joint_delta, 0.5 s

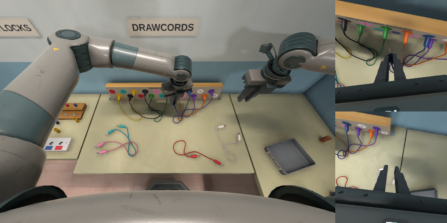R joints 97 67 -100 131 -101 81 -115, 502 -333 207, 20 0 -98, 0 -100 0, 20. L joints 86 10 -103 101 -108 83 -66, 568 -32 100, 19 7 -98, 33 -94 -1, 12. Torso joints 800. Base. Head 0 56. Camera 127 -3 666, 56 0 -83, 0 -100 0

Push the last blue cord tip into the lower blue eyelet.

R500501500501500500500500 L474511471423469404248488 B500500500
